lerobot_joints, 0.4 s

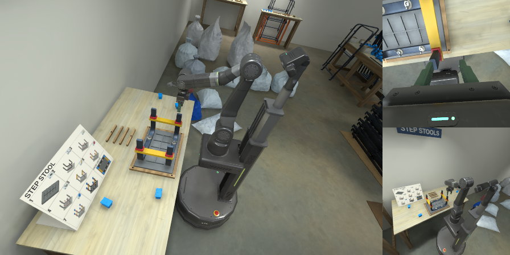R joints 4 5 106 0 69 0, 363 -88 264, 1 0 -100, -7 -100 0, 56. Torso joints 410. Base. Camera 295 918 1047, -2 -73 -68, -98 -12 16
{"j1.pos": 4.4, "j2.pos": 5.4, "j3.pos": 105.7, "j4.pos": 0.1, "j5.pos": 68.7, "j6.pos": -0.3, "grip.pos": 51, "t1.pos": 409.8, "forward.pos": 0.0, "left.pos": 0.0, "turn_left.pos": 0.0}

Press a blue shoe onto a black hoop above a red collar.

{"j1.pos": 21.5, "j2.pos": 15.1, "j3.pos": 99.9, "j4.pos": 0.1, "j5.pos": 65.1, "j6.pos": 0.5, "grip.pos": 51, "t1.pos": 409.8, "forward.pos": 0.0, "left.pos": 0.0, "turn_left.pos": 0.0}
